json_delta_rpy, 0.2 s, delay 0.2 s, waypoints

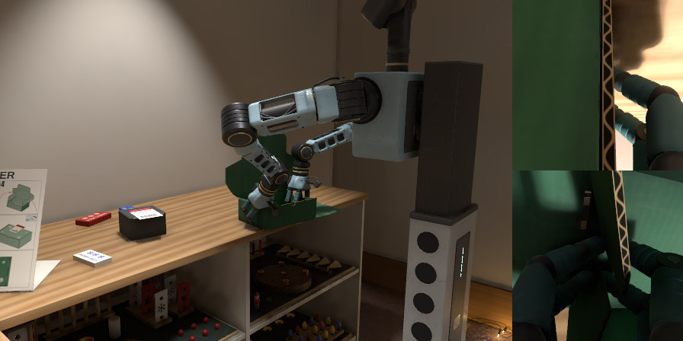R 456 -91 776, 0 12 -99, -4 99 12, 0, tips 18 1 127, 19 15 130, -19 6 126, -19 -11 127. L 495 119 787, 57 -8 -81, 13 99 -1, 3, tips 18 7 128, 19 -12 129, -19 -13 129, -19 6 129. Base. Camera -526 1220 1230, 66 -73 -18, -74 -67 0

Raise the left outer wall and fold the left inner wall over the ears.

{"right": {"position": {"x": 3.0, "y": 0.9, "z": -3.4}, "rotation": {"roll": 0.2, "pitch": 0.3, "yaw": 0.4}, "thumb": {"thumb_x": 0.2, "thumb_y": 6.5, "thumb_z": -3.6}, "index": {"index_x": 0.0, "index_y": -10.3, "index_z": -3.5}, "middle": {"middle_x": 0.0, "middle_y": -7.0, "middle_z": -3.2}, "ring": {"ring_x": 0.0, "ring_y": 7.5, "ring_z": -2.5}}, "left": {"position": {"x": 5.4, "y": 0.9, "z": -7.2}, "rotation": {"roll": 0.4, "pitch": -3.2, "yaw": 0.3}, "grip": 0.00, "thumb": {"thumb_x": 0.0, "thumb_y": -17.6, "thumb_z": -10.3}, "index": {"index_x": 0.0, "index_y": 27.9, "index_z": -16.8}, "middle": {"middle_x": 0.0, "middle_y": 28.7, "middle_z": -17.5}, "ring": {"ring_x": 0.0, "ring_y": -30.0, "ring_z": -21.6}}, "base": {"forward": 0.0, "left": -0.1, "turn_left": 0.0}}
